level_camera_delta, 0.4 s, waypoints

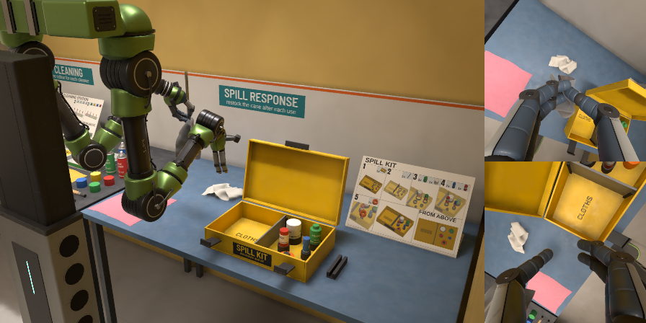R -78 613 1476, 14 97 21, -3 22 -98, 37, tips 0 -27 145, 12 26 146, -12 26 147. L -232 482 1680, 30 84 45, 95 -23 -20, 0, tips 0 7 144, 12 0 145, -12 -3 146. Base. Camera 1736, 0 38 93, 100 1 0

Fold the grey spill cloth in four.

R496501503500500500501t500500500i500500500m500500500 L496500504500500500500t500483491i500512494m500516492 B500497500
